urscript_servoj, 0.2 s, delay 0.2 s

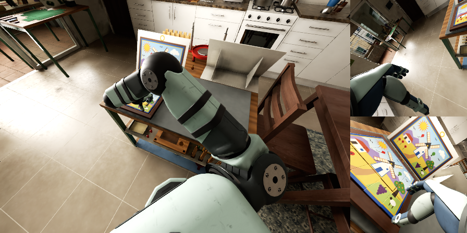R joints 123 -15 31 79 64 -19 45, 571 -113 74, 1 -5 -100, 59 -81 5, 66, tips 12 0 104, 20 79 105, 5 78 105, -8 34 53. L joints 170 63 37 111 75 -8 -42, 454 380 260, 0 0 -100, -99 -15 0, 81, tips 13 10 103, 18 -89 104, 3 -89 105, -11 -90 102. Torso joints 633. Base. Head -30 55. Camera 117 -33 576, 49 -29 -82, -50 -87 0
servoj([2.1444, -0.2584, 0.5463, 1.3715, 1.1189, -0.3379, 0.7810]) # right
rq_move(46) # right
set_thumb([0.012, 0.000, 0.104]) # right
set_index([0.020, 0.079, 0.105]) # right
set_middle([0.005, 0.078, 0.105]) # right
set_ring([-0.008, 0.034, 0.053]) # right
servoj([2.9731, 1.0979, 0.6460, 1.9451, 1.3110, -0.1439, -0.7348]) # left
rq_move(0) # left
set_thumb([0.013, 0.010, 0.103]) # left
set_index([0.018, -0.089, 0.104]) # left
set_middle([0.003, -0.089, 0.105]) # left
set_ring([-0.011, -0.090, 0.102]) # left
set_torso([0.633])
set_base([0.000, 0.000, 0.0000])
set_head([-0.5249, 0.9602])

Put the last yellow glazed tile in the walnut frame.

servoj([2.3492, -0.0058, 0.5931, 1.6720, 1.1184, -0.2600, 0.7463]) # right
rq_move(0) # right
set_thumb([0.013, -0.010, 0.103]) # right
set_index([0.020, 0.089, 0.104]) # right
set_middle([0.005, 0.090, 0.105]) # right
set_ring([-0.008, 0.034, 0.055]) # right
